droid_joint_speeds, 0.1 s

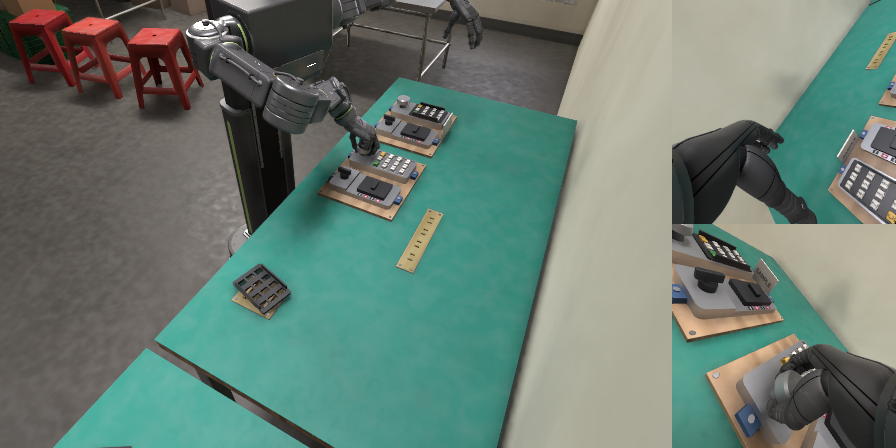R joints 89 6 -118 128 31 -73 102, 314 83 45, 1 -1 -100, 80 60 0, 23, tips 15 22 103, 20 58 104, 6 59 104, -9 36 47, -18 36 43. L joints -64 64 91 127 89 -81 10, 328 465 264, 0 0 -100, -100 0 0, 81, tips 13 10 103, 18 -89 104, 3 -90 105, -11 -90 102, -24 -88 86. Torso joints 696. Base. Camera 985 -664 763, -51 48 -72, 69 73 0

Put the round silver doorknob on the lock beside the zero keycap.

[0.02, -0.02, 0.03, 0.01, 0.04, -0.02, 0.00, 0.43, -0.010, -0.096, 0.012, -0.001, 0.086, 0.001, 0.000, 0.060, 0.000, 0.000, 0.010, 0.020, 0.000, 0.010, 0.010, 0.00, 0.00, 0.00, 0.00, 0.00, 0.00, -0.01, 0.00, 0.000, 0.000, 0.000, 0.000, 0.000, 0.000, 0.000, 0.000, 0.000, 0.000, 0.000, 0.000, 0.000, 0.000, 0.000, 0.000, 0.000, 0.000, 0.00]
